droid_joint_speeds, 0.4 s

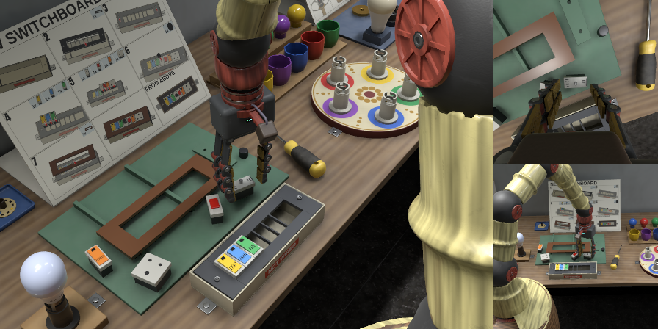R joints 27 23 39 87 0 30 -10, 525 -253 840, 0 0 -100, -29 -96 0, 57. Torso joints 248. Camera 27 243 1533, 51 -52 -68, -72 -69 -1

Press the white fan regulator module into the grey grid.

[0.00, 0.02, 0.01, -0.01, 0.00, -0.01, 0.00, 0.72, 0.000]
